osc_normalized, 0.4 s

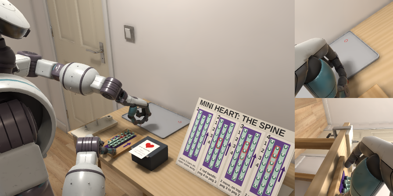R 462 191 29, 76 20 -62, -21 98 7, 43, tips 13 15 151, 21 103 153, 8 55 93. L 685 237 57, 5 -8 -100, -100 -4 -5, 0, tips 25 -48 134, 29 -64 136, 9 -55 85. Camera 20 -893 832, 48 76 -44, 83 -55 -5

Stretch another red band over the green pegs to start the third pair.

[0.000, 0.000, 0.000, 0.000, 0.000, 0.000, 0.30, 0.000, 0.000, 0.000, 0.000, 0.000, 0.000, 0.000, 0.000, 0.000, -0.323, -0.020, -0.008, 0.020, -0.010, 0.264, 1.00, 0.000, 0.000, 0.000, 0.000, 0.000, 0.000, 0.000, 0.000, 0.000]
